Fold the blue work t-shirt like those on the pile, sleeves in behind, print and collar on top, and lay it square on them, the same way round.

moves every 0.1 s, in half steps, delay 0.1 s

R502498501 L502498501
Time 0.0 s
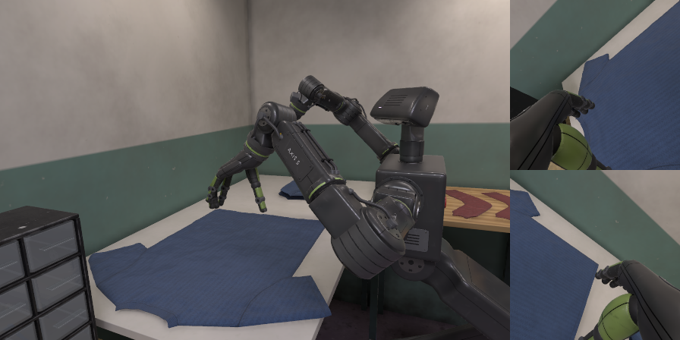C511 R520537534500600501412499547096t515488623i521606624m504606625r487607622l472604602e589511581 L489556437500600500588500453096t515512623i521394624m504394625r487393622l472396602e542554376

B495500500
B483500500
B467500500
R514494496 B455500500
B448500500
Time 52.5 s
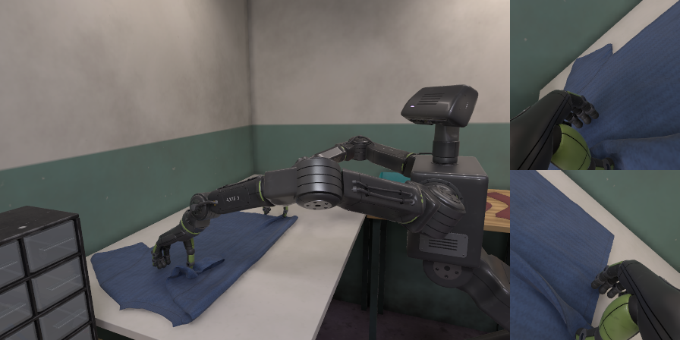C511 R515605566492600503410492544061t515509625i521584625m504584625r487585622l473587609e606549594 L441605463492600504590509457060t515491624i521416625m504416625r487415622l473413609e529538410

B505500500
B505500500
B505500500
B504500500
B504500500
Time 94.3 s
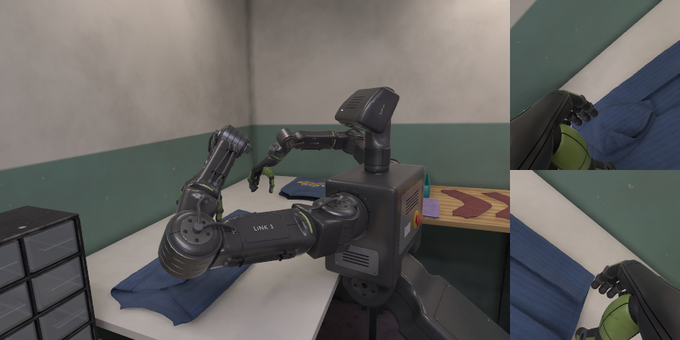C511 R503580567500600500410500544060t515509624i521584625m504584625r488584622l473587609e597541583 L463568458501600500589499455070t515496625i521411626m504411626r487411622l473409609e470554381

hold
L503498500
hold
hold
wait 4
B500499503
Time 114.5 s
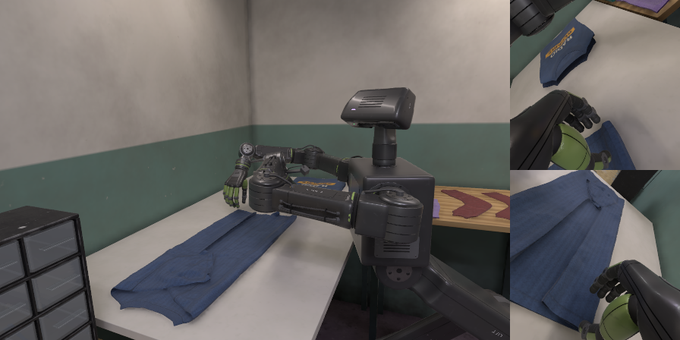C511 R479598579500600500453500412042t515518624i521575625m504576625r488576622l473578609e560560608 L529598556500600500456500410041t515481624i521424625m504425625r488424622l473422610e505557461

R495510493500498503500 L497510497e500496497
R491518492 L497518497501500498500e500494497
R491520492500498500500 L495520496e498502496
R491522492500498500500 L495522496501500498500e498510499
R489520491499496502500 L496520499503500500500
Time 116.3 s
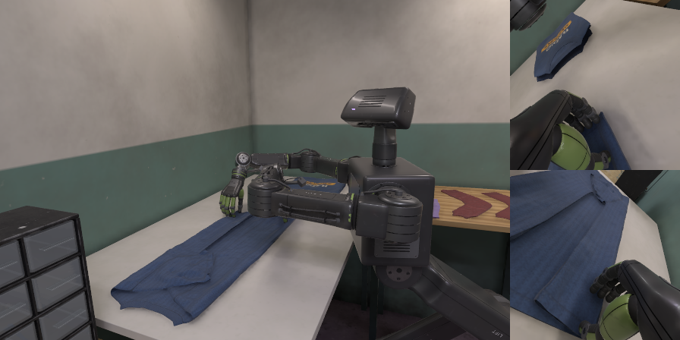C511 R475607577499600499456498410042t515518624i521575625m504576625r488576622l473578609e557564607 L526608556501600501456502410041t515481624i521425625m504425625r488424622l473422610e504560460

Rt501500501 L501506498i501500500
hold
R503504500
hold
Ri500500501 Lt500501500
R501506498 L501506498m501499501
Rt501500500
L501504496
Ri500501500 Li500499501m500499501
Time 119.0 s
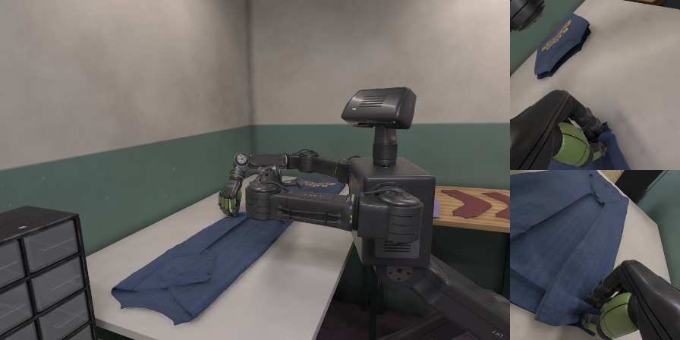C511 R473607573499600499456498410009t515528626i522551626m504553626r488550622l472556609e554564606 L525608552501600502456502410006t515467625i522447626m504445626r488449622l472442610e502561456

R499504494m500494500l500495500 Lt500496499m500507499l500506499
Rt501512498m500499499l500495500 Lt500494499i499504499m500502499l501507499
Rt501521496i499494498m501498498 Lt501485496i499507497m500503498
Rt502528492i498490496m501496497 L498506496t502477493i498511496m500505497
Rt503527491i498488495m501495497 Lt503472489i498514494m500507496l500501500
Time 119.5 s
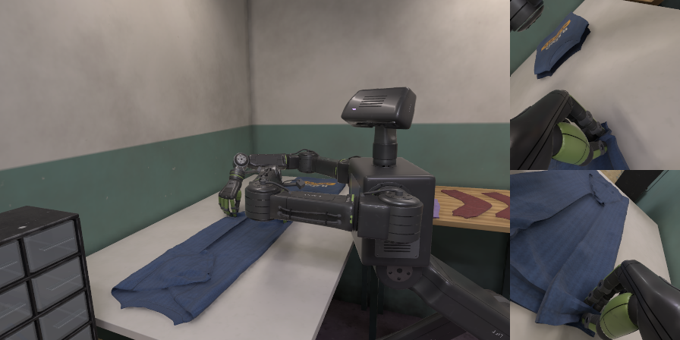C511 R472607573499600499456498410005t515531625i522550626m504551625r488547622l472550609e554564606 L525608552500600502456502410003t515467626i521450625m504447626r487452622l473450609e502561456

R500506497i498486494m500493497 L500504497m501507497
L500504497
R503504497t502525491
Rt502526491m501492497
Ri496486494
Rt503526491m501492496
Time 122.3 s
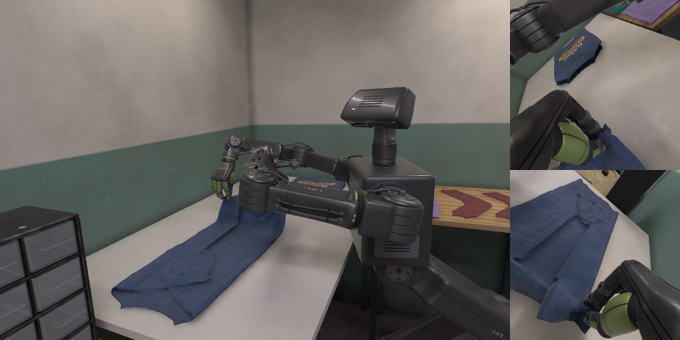C511 R468587564500600500456500410002t514532625i522549625m504551626r488547622l472549609e546556601 L520588542503600507456507411002t514465625i519447626m504448625r487452622l472451609e499550445

hold
hold
R497486487502502501500 L497488487
R492476478502504501500 L494476479501498498500
R488466470500504500500 L489468473504498498500
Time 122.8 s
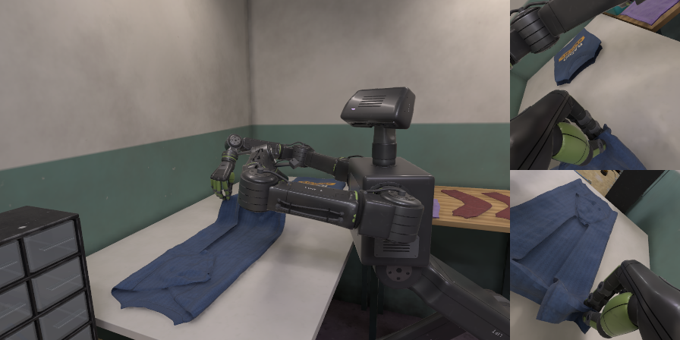C511 R467585562500600500455500411002t514532625i522549625m504551626r488547622l472549609e546556600 L519586541504600507456508411002t514465625i519447626m504448625r487452622l472451609e499550444

R487462469500504500500 L485466467
R485460465502504501500e478476480 L485462462504500498500
R482458459502506501500e476472475 L484458459504498498500
R480458455500506500500e474472471 L480458455504498498500
R479458452500506500500 L479458452504498498500
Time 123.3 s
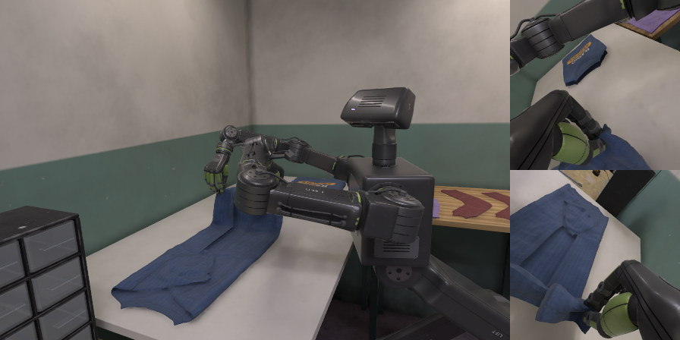C511 R462574552500600500451500413002t514532625i522548625m504551626r488547622l472549609e539549594 L514575531505599511458512410002t514465625i519447626m504448626r487452622l472451609e498548432

R478458451502506501500 L478460451504498498500e501492454
R478460451502506501500 L478460451505498497500e501496454
R479462452 L481462451505498497500e501498457
R479466452500504500500 L479466452504500498500e503500458
R480470455 L480472455504500498500
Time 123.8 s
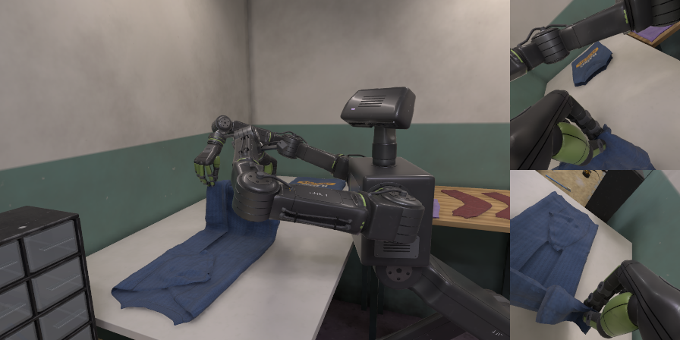C511 R456565540500600501448501415002t514532625i522548625m504551626r488547622l472549609e533543586 L509566519507599515459517410002t514464625i519447626m504448626r487452622l472451609e498547422

R482474459499504502500 L482474459504498498500
R485478465 L485478465
R490482471502502501500 L488484470501500498500
R495488483502502501500 L494490482501500498500
hold
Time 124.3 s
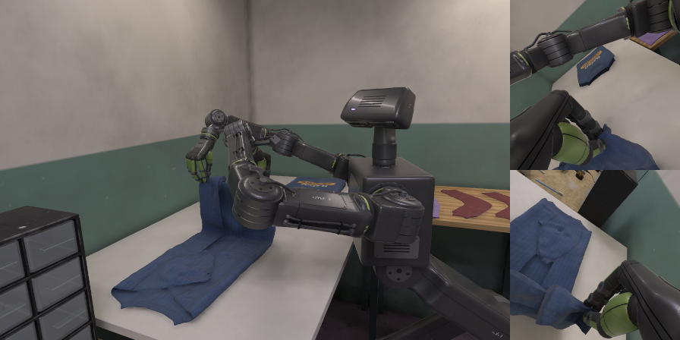C511 R452560531500600501445501416002t514532625i522548625m504551626r488547622l472549609e528539577 L504561510509598518460520411002t514464625i519447626m504448626r487452622l472451609e499547414

R501498498
hold
hold
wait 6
B501502500
B503509500
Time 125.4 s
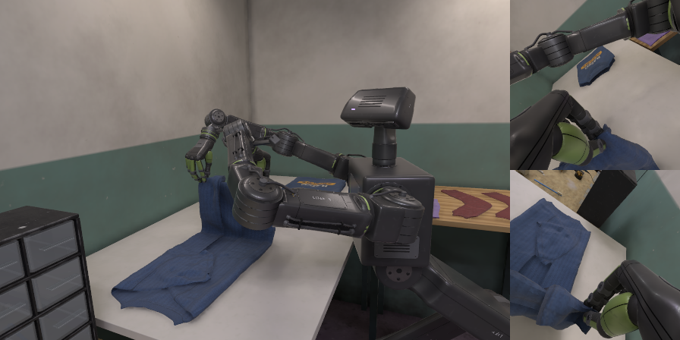C511 R452560531499600501445500417002t514532625i522548625m504551626r488547622l472549609e528539576 L504561510509598518460520411002t514464625i519447626m504448626r487452622l472451609e499548413

B507520500
B511533501
R499498489501500498500 B515544501
R499498492 B518552501
B520557501
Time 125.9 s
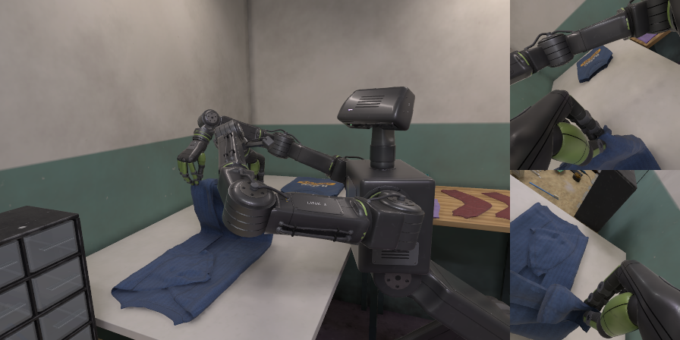C511 R446560519500600500445500417002t514532625i522548625m504551626r488547622l472549609e521539563 L498561498509598518460520411002t514464625i519447626m504448626r487452622l472451609e493548400

B520559501
B519557501
B518552501
B516545501
B512536501
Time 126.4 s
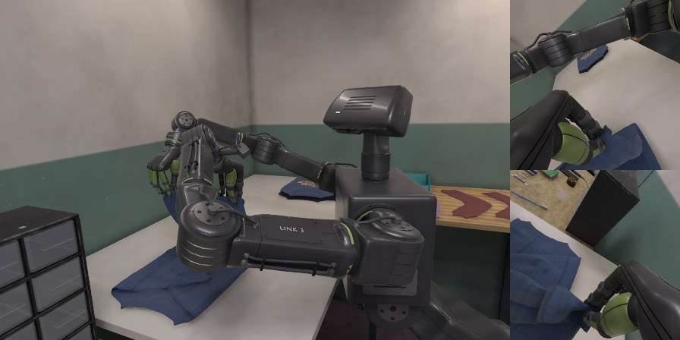C511 R429560486500600501445501416002t514532625i522548625m504551626r488547622l472549609e504539530 L482561465509598519460521410002t514464625i519447626m504448626r487452622l472451609e476548367

B508525500
B504512500
hold
hold
hold
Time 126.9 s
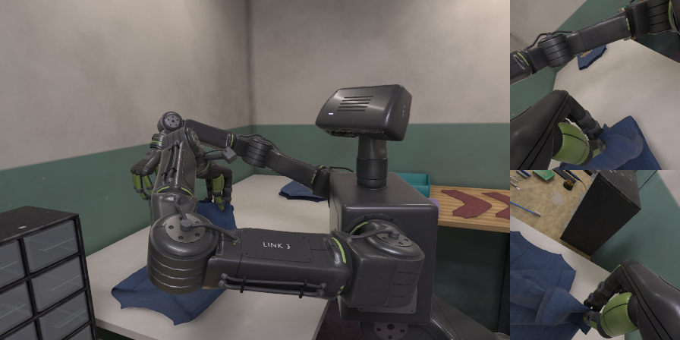C511 R425560478500600501445501416002t514532625i522548625m504551626r488547622l472549609e501539524 L478561457509598519461520410002t514464625i519447626m504448626r487452622l472451609e473547361

hold
hold
hold
hold
hold
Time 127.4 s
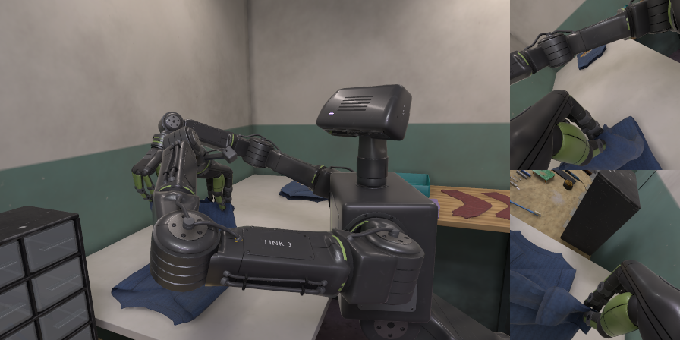C511 R425560478500600501445501416002t514532625i522548625m504551626r488547622l472549609e501539524 L477561457509598519461520410002t514464625i519447626m504448626r487452622l472451609e473548361

hold
hold
R498504490 L498504490
R497510482 L495508481503500500500
R495514475501500498500 L491512472504500498500
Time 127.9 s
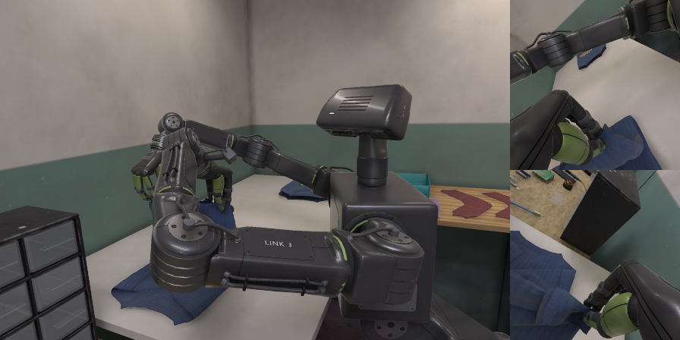C511 R424561476500600500445500416002t514532625i522548625m504551626r488547622l472549609e500540523 L477562456509598519461521411002t514464625i519447626m504448626r487452622l472451609e473549359

R493514474 L490514471505500497500
R491518472503500500500 L490518468507500498500
R491522470503500500500 L490520468507500498500
R491524467 L489524466507502498500
R490524468501500498500 L489526466505502497500
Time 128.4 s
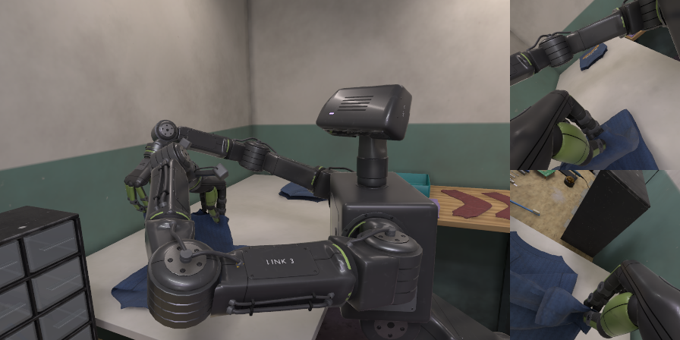C511 R422566470501600502445503416002t514532625i522548625m504551626r488547622l472549609e497541519 L474567448511596524461527412002t514464625i519447626m504448626r487452622l472451609e474555352

R490528468 L488528464505500497500
R491530467503500500500 L488530464507500498500e514530460
R491532467504500498500 L488532464507500498500
R490532468504500498500 L488534464507502498500
R490536471504500498500 L489536466507502498500
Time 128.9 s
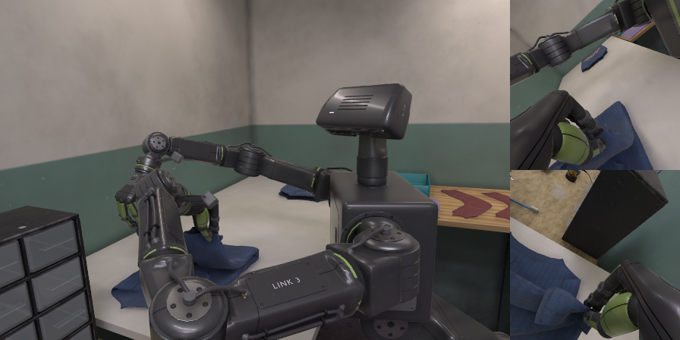C511 R419575461503600505445506416002t514532625i522548625m504551626r488547622l472549609e493544513 L470575439513594530461533414001t514464625i519447626m504448626r487452622l472451609e477564342

R491536470504500498500 L488538467505502497500
R491538472505500497500 L488538470505502497500
R492538475505500497500 L490538471505500497500
R493536477504500498500e490508468 L492538475505500497500
R495536478504500498500 L493538477504502498500e515524481
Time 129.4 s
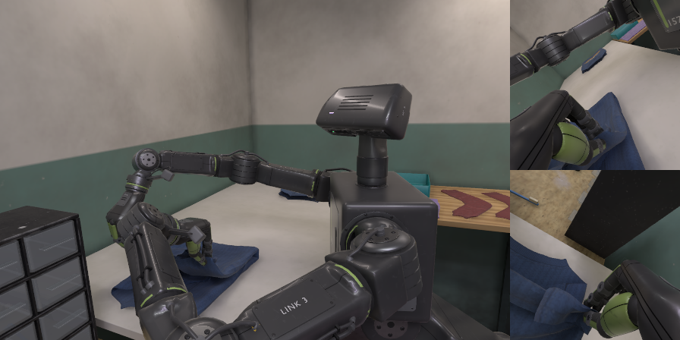C511 R415587453506599509446511417002t514532625i522548625m504551626r488547622l472549609e489549503 L466587430517592536462540417001t514464625i519447626m504448626r487452622l472451609e482575334

R495532481504500498500 L494536479504502498500e513516484
R494532485 L493532484
R497532487 L494532488
R499526492 L496528489
R501524493 L499524492
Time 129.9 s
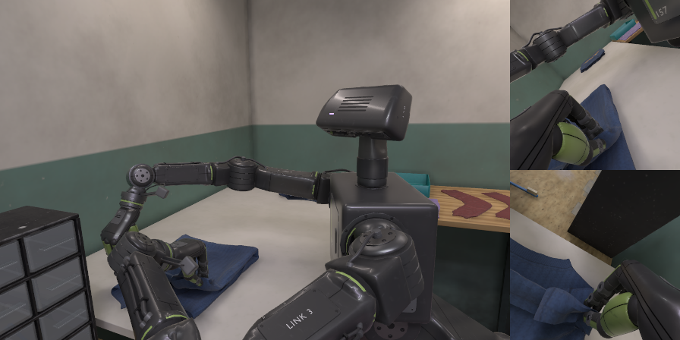C511 R414595449507599511446514417002t514532625i522548625m504551626r488547622l472549609e487552499 L464596426518591538461542418001t514464625i519447626m504448626r487452622l472451609e485579331

R499520494 L499520494
R500510497 L500512497
hold
hold
L503496503502500501500
hold
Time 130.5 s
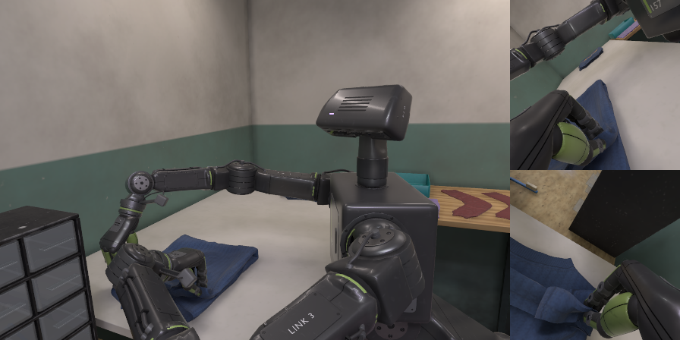C511 R413599448507599511446513417002t514532625i522548625m504551626r488547622l472549609e487554498 L464600424518591538461542418001t514464625i519447626m504448626r487452622l472451609e486581330

L502498501500500500500
hold
hold
R503498503 L503496503
R505500504 L502496504
hold
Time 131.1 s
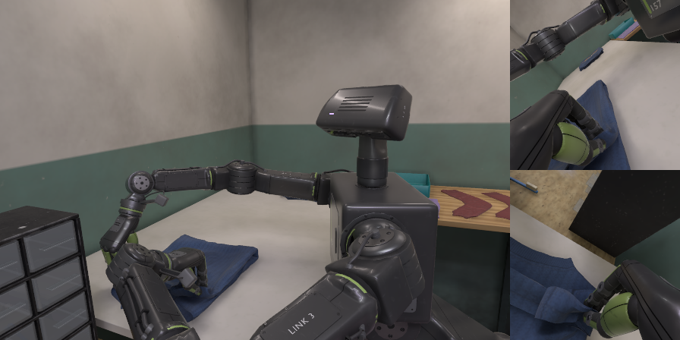C511 R413599448507599511446513417002t514532625i522548625m504551626r488547622l472549609e487554498 L464600425518591538461542418001t514464625i519447626m504448626r487452622l472451609e486581330

hold
hold
R502496501
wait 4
R503500500 L502500501
R503504500 L503504500497500500500
R503506500499500502500 L503506500496500502500
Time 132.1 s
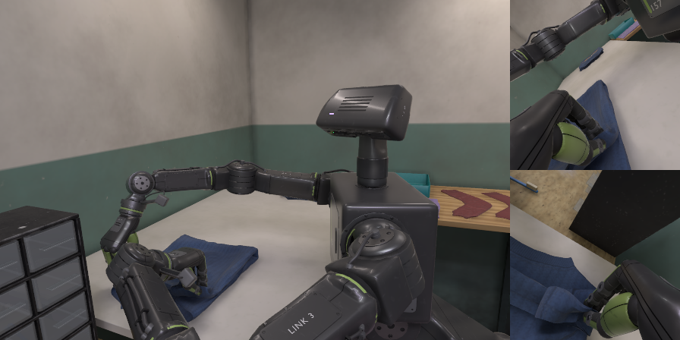C511 R413599448507599511446513417002t514532625i522548625m504551626r488547622l472549609e487555498 L464600425518591538461542418001t514464625i519447626m504448626r487452622l472451609e486581330

R503506500496500502500 L501506498495500503500
R503506500 L501504498495500503500
R503504500499500502500 L503504500496500502500
hold
L502500501
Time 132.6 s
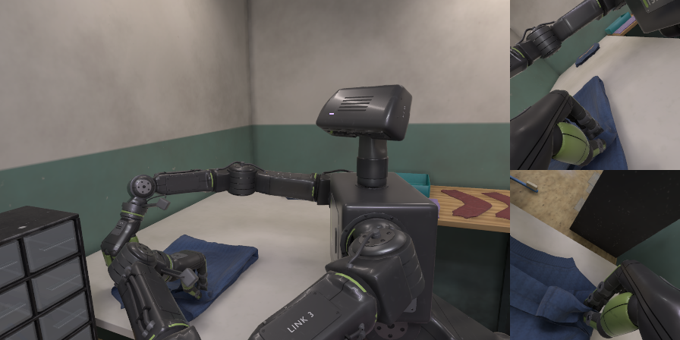C511 R413601447506599510446511417002t514532625i522548625m504551626r488547622l472549609e487556500 L464602424516593534460538416001t514464625i519447626m504448626r487452622l472451609e486581330

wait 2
R503498503497500500500t504526491i498488495 L502498501496500502500t503476491m500506497
R503498503496500502500t503515495i499499499m500502499r498509501l498508502 L502496504492500504500t502488496i502505498m499496499r499490502l497491503
R503498503495500503500t502494499i500520502m499517500r498525502l497521503 L503496505491500505500t501513501i503481502m499482501r498474502l496473503
R506498502493500505500t501479500i500530502m500529501r498535501l500534500 L502496504491500505500t501530500i502470500m500466500r500466500l499464500
R506498502493500505500t501473500i499532498m500529499r500524499 L502496504488500506500t501534500i500469499r500470498
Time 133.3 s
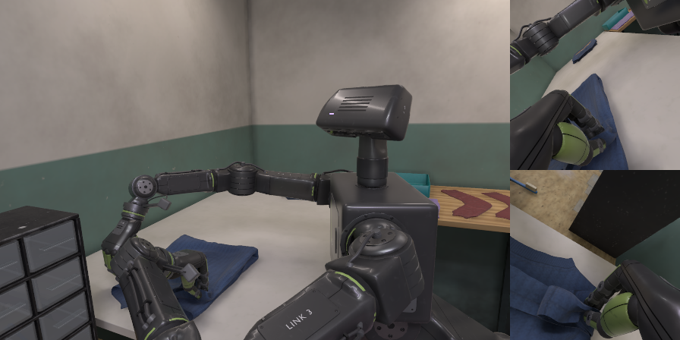C511 R413601447504600507445508417012t515532624i521558627m504561626r486564624l469564612e488557503 L464602424514595529459532415016t515468625i521438628m503436626r486435624l468433612e485578331

R505498504493500505500t500481500r502510498 L502496507485500506500t500522499i500479498m501481499r502483498l502485497
R505498504492500504500i500509499m500507499r502506498l502506498 L502496507487500507500t500508499m500493499r501491498l503492498
R505498504492500504500t500499500i500502500 L502494507487498507500i500497499r501497499l502496499
R506498502493500505500 L502494507484500507500l501497499
R506498502492500507500r500501500l500501500 L502496507484500507500e487474516
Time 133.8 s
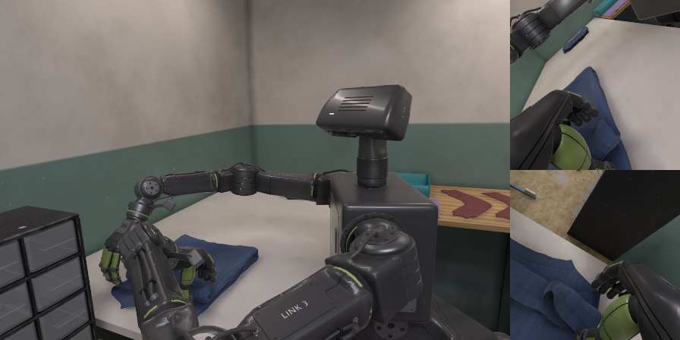C511 R414601448501600501445501416061t515509624i521585625m504585625r488584622l472586609e489558508 L463601425509598518458520411070t515496624i521411626m504411625r487411621l472409609e482575334

R506498502491498505500 L502496507484500507500
R505498504491498505500 L501496506485500509500
R504498501492500507500 L501496506485500509500
R503498503493500505500 L503496505484500507500
R504498501492500504500 L503496505484500507500
